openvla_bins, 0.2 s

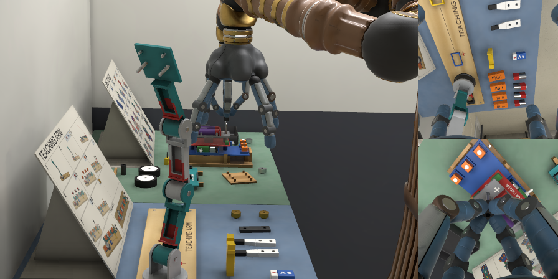R 54 -90 2158, -2 96 27, -100 -2 -2, 9, tips 0 -15 178, 14 0 179, 0 14 178, -14 0 179. L 53 -24 1463, -2 96 27, 79 -15 59, 195, tips 0 110 179, 110 0 179, 0 -110 179, -110 0 179. Base. Camera 652, 2 -96 -27

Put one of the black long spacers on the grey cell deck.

128 131 128 128 128 128 0 128 128 128 128 128 128 128 128 128 128 128 128 128 128 128 128 128 128 255 128 128 128 128 128 128 128 128 128 128 128 128 128 128 128
